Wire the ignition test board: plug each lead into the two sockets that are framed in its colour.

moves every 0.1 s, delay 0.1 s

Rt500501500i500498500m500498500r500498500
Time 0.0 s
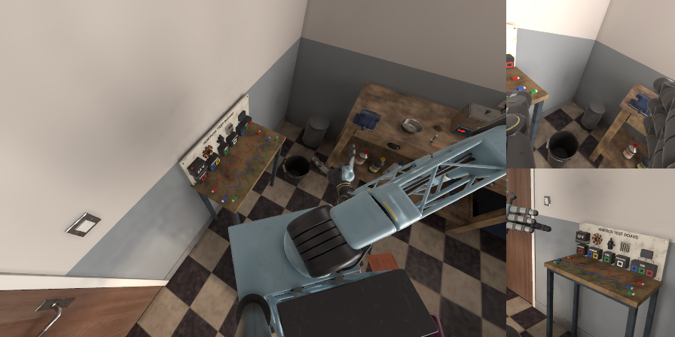C558 R600692393501513599595469503152t500408676i530590678m500590678r470590678e649579325 E487558

Rt500495497i500497500m500497500r500497500
Rt500501500i500479506m500479506r500479506
Rt500503500i500478506m500478506r500478506
Ri500477505m500477505r500477505
Rt500505501i500477503m500477503r500477503
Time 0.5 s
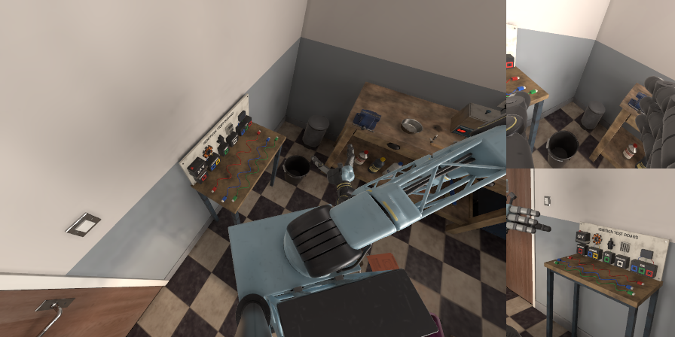C558 R600692393501513599595469503144t500408675i530575683m500575683r470575683e649579325 E487558

Rt500506502i500477502m500477502r500477502
Rt500507502i500477501m500477501r500477501
Rt500508501i500477499m500477499r500477499
Rt500508501i500478498m500478498r500478498
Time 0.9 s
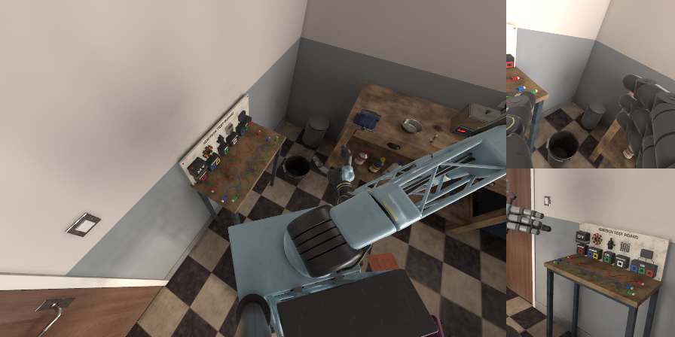C558 R600692393501513599595469503111t500414677i530548686m500548686r470548686e649579325 E487558

Rt500510500i500478496m500478496r500478496
Rt500512500i500478495m500478495r500478495
Rt500514500i500479494m500479494r500479494
Rt500515499i500479492m500482493r500483493
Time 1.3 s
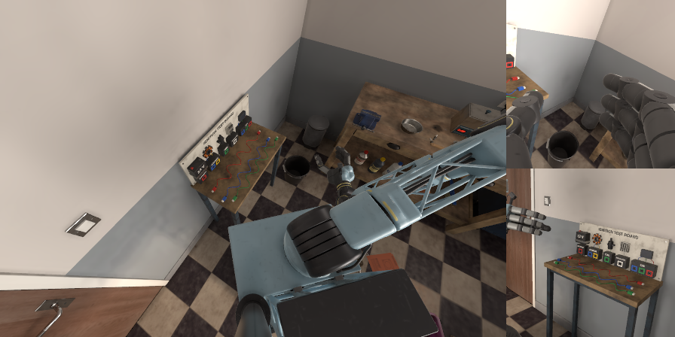C558 R600692393501513599595469503073t500425678i530521682m500521682r470521682e649579325 E487558

R497500499500498501500t500515498i500480491m500487494r500488494
R492499498501494502500t500512498i500481490m500492494r500492494
R483497496502487505500i500482490m500494495r500494495
R473496495504479509500i500487491m500495495r500494495
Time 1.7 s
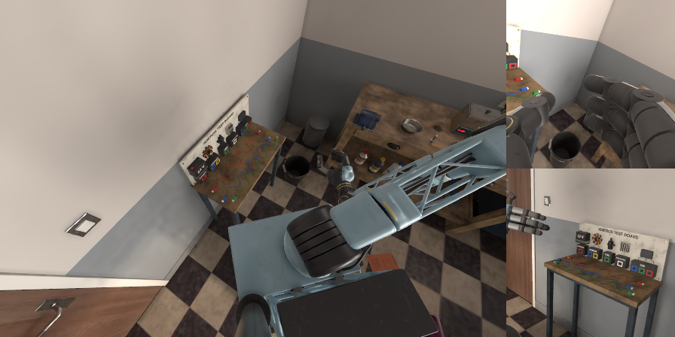C558 R598692392497513599595470506038t500441677i530497672m500503675r470504675e649579325 E487558

R465496494505473511500i500491492m500495495r500496496
R460496492505468513500t500501500i500495494m500496496
R458496490505465513500i500496494
R458497486504463513500i500497494
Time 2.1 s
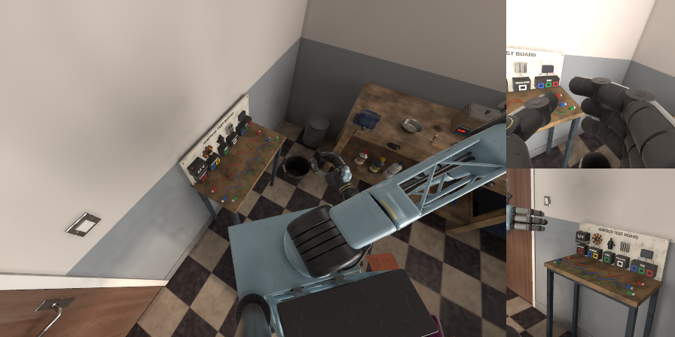C558 R584690390463504593591482537029t500444676i530483662m500497668r470498669e648578326 E487558

R459498481503461511500i500497494
R462500476501460509500i500497494e483508536
R466501472500459507500i500497494e478507541
R469503469499459506500i500498494e474508545
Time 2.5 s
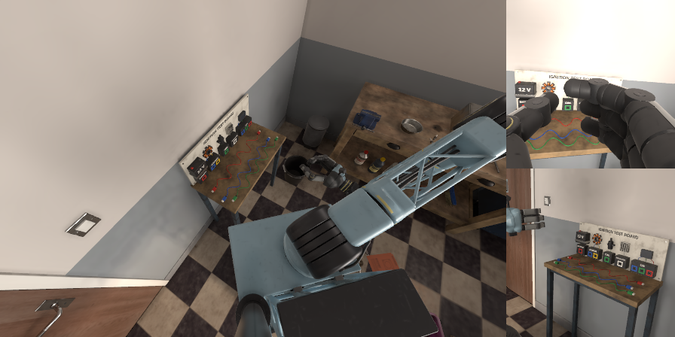C558 R567689382422492562563493578028t500445676i530480655m500496668r470498669e644581337 E487558

R473504467499459504500i500498494
R477506466499458502500i500498494
R483509465500458499500i500499494
R489511464500458497500i500499494e458502546
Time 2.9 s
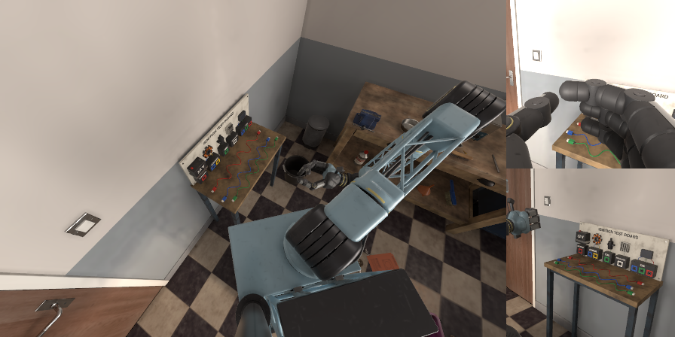C558 R556690367402487511512496599028t500445676i530477647m500496668r470498669e633584354 E487558

R494513464501459495500i500499494e454501545
R497515467503459493500i500499493e450499543
R502518470505459492500i500499493e448497540
R507520473506460490500i500499493
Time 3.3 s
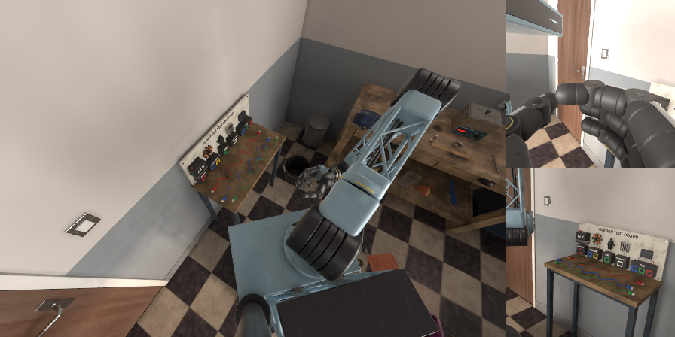C558 R554695351410494457457496590028t500445676i530475639m500496668r470498669e616585371 E487558

R511522477508460489500i500500493
R514524481511461489500i500500494
R515526487514461490500i500500494
R516527494516462490500i500500495
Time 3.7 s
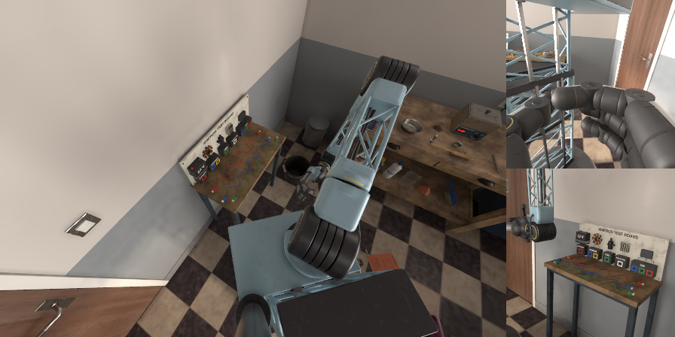C558 R559705341445511417417498555028t500445676i530475631m500496668r470498669e595583383 E487558

R515528501519463491500
R514529507521464494500
R511530512522465497500
R507531518523466500500
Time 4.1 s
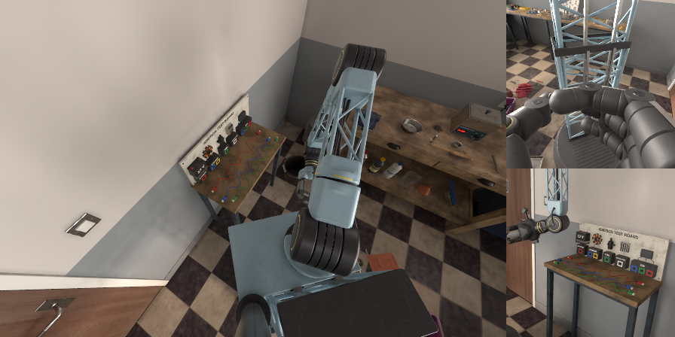C558 R567717340492537407400500508028t500445676i530475626m500496668r470498669e572577390 E487558

R501531524524466503500e440482502
R495531528524466507500e442483499
R487530530522467512500e447485497
R480529531520468516500e454488495
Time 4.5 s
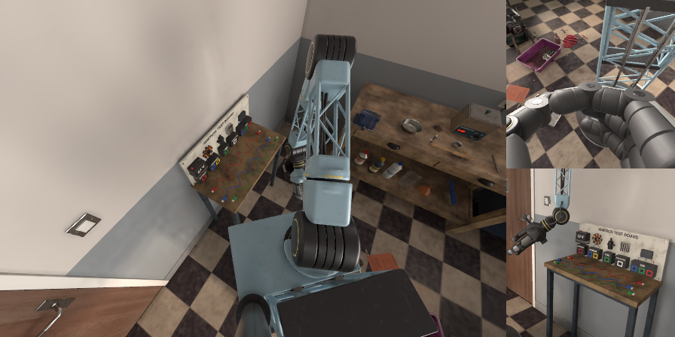C558 R569731349529564429407500463028t500445676i530475626m500496668r470498669e550571391 E487558

R472526530517468519500e461489495
R464522527514468522500
R458516524510468524500
R453510520507469525500
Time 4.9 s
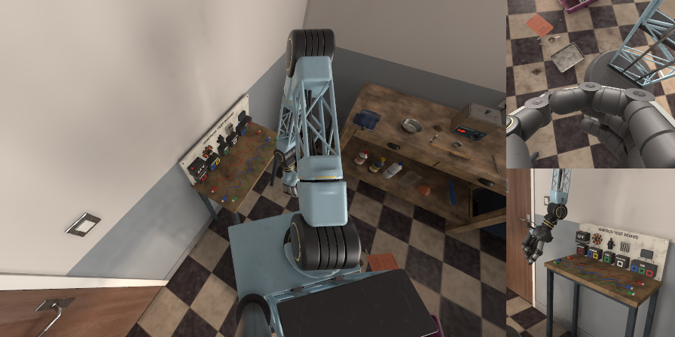C558 R559742362534585460433492426028t500445676i530475626m500496668r470498669e535568390 E487558

R449506516504469526500
R446503512502469527500
R446503508500470527500
R448504505500473526500
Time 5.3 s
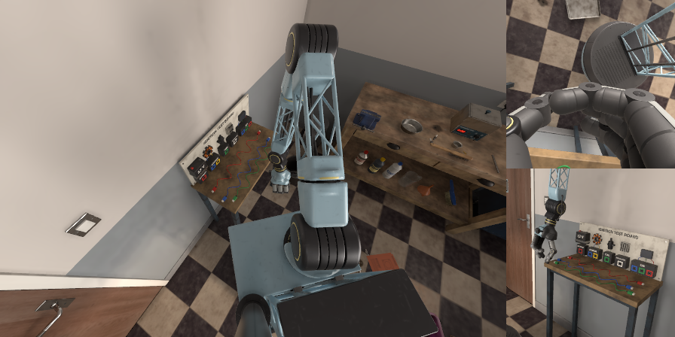C558 R539746369515596476476480405028t500445676i530475626m500496668r470498669e538564388 E487558

R449506503499475525500
R446508501500475526500
R445511500501475527500
R447512500503477526500
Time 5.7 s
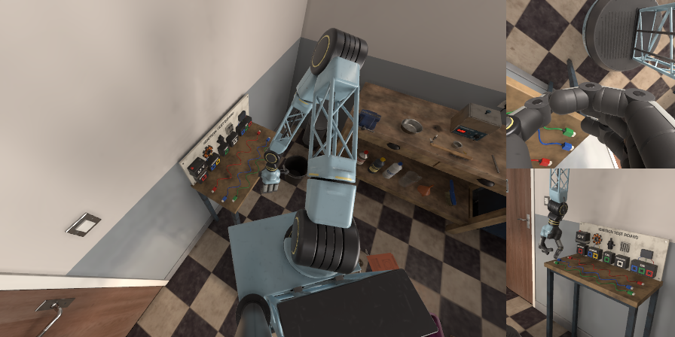C558 R517748371491597476520478404028t500445676i530475626m500496668r470498669e561572391 E487558

R451512501504480524500
R453511500505481524500
R453511500507482524500e546562498
R453512500508482524500e534562498
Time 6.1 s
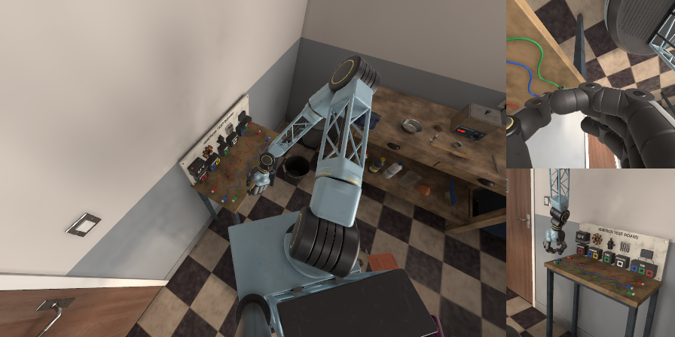C558 R496753371468591474553494415028t500445676i530475626m500496668r470498669e582594393 E487558

R456511500509484522500e531562495
R463510500508488519500
R478505500505493513500
hold
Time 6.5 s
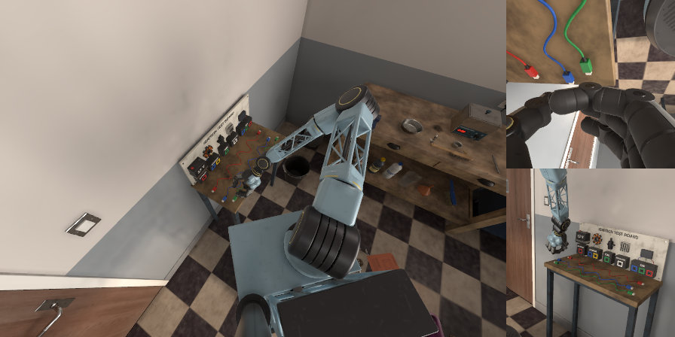C558 R478757371448581473569520430028t500445676i530475626m500496668r470498669e595618391 E487558

hold
hold
hold
R495502499501498502500e508514496
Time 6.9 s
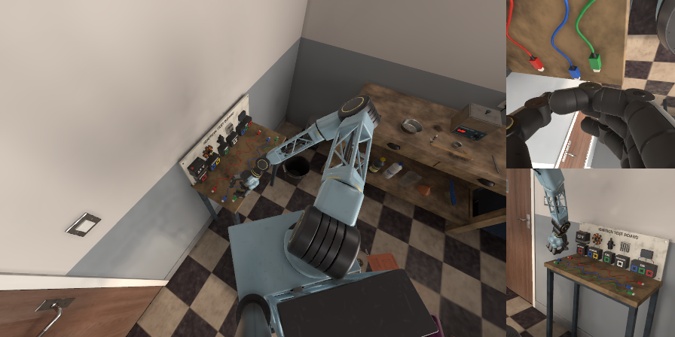C558 R476757371445579473569525432028t500445676i530475626m500496668r470498669e598623389 E487558

R491503500503497504500e517529490
R492502500502498504500
hold
hold
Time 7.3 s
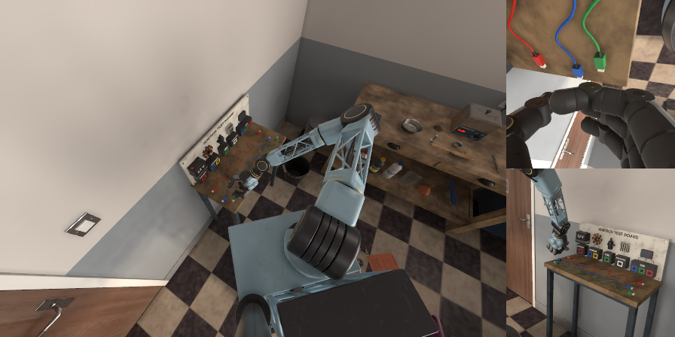C558 R473758371443577473570529435028t500445676i530475626m500496668r470498669e602631387 E487558

hold
R501505499
R502511498e500509499
R502521496e502522496
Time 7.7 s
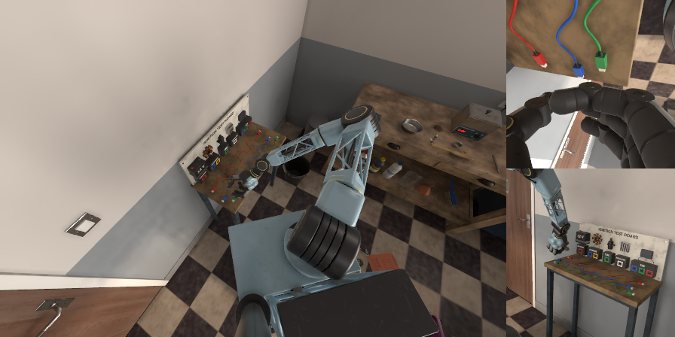C558 R473758371442577473570530435028t500445676i530475626m500496668r470498669e603632386 E487558

R503528495e505533492
R503532495500499500500e510542487
R503531497e514547481
R502526497e516548476
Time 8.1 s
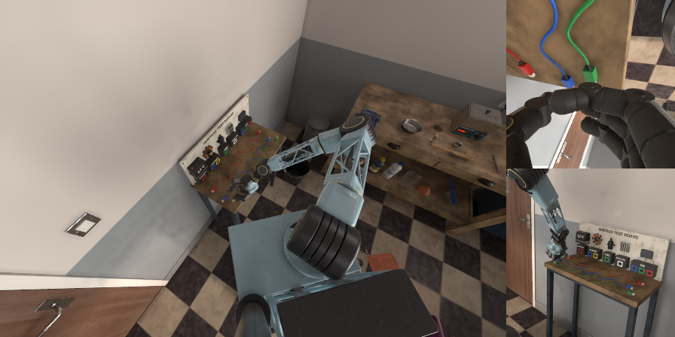C558 R474769369442577473570530435028t500445676i530475626m500496668r470498669e605644383 E487558

R501517499e515540477
R501508500e509522486
Re503507495
hold
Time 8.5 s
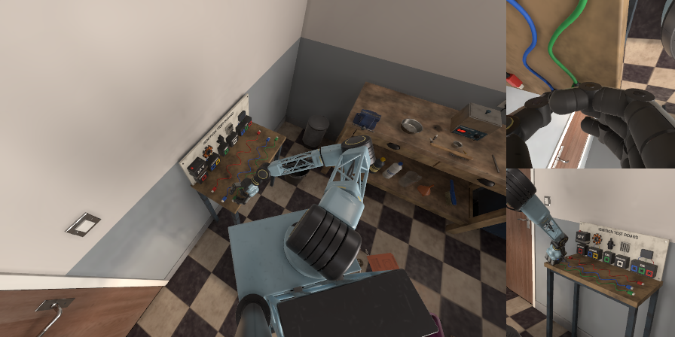C558 R475777369442577473570530436028t500445676i530475626m500496668r470498669e611661375 E487558

hold
R500496499
R500492499e501494502
R500484500501501499500e502488503
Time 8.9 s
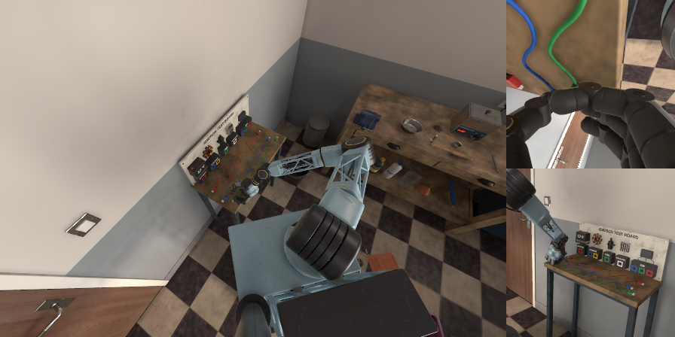C558 R475777368443577473570530436028t500445676i530475626m500496668r470498669e611661374 E487558

R500478500
R499473499502501499500
R499474499503502499500e503475506
R499479499503502499500e504481503
